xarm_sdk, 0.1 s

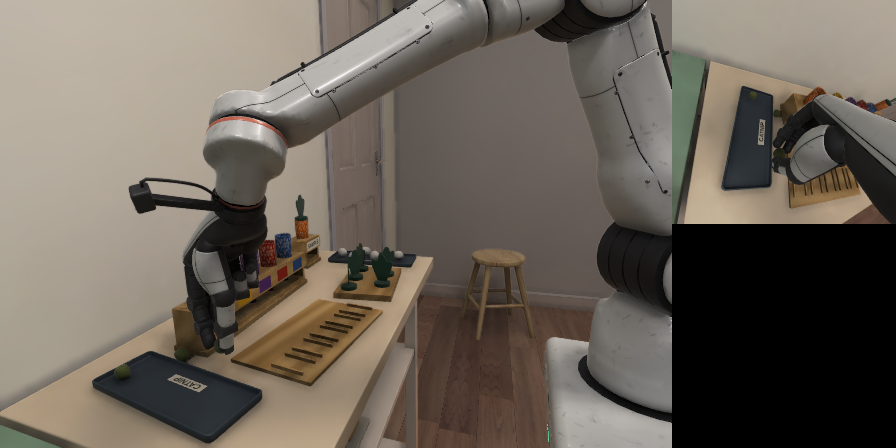R 610 242 850, -9 6 -99, 87 -48 -10, 14, tips 21 46 176, 34 81 178, 9 83 178, -14 57 90, -30 56 82. Base. Camera 227 621 1103, 44 -88 -19, -90 -44 -4
arm.set_servo_cartesian([609.9, 242.0, 850.3, -174.2, -0.4, 61.3])
arm.set_gripper_position(90)
arm.move_thumb(21.1, 46.2, 176.3)
arm.move_index(33.9, 81.3, 178.2)
arm.move_middle(9.3, 82.5, 178.3)
arm.move_ring(-14.2, 57.0, 90.4)
arm.move_little(-30.0, 55.5, 81.5)
base.move(0.0, 0.0, 0.0)

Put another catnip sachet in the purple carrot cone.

arm.set_servo_cartesian([623.0, 195.8, 873.3, -175.2, 0.1, 59.3])
arm.set_gripper_position(67)
arm.move_thumb(21.2, 48.7, 175.8)
arm.move_index(34.0, 80.2, 177.4)
arm.move_middle(9.2, 80.6, 177.1)
arm.move_ring(-14.4, 57.2, 90.2)
arm.move_little(-29.5, 55.5, 81.4)
